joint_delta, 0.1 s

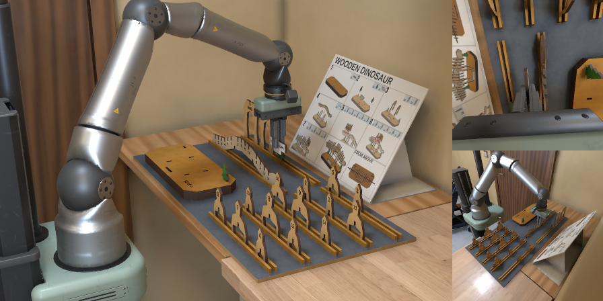R joints -36 31 -29 90 16 63 93, 572 145 107, 1 0 -100, -100 0 -1, 5. Torso joints 514. Base. Camera -283 -1441 750, 38 86 -34, 91 -42 -3

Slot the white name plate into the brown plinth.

R444431491591472475540495 B500500500
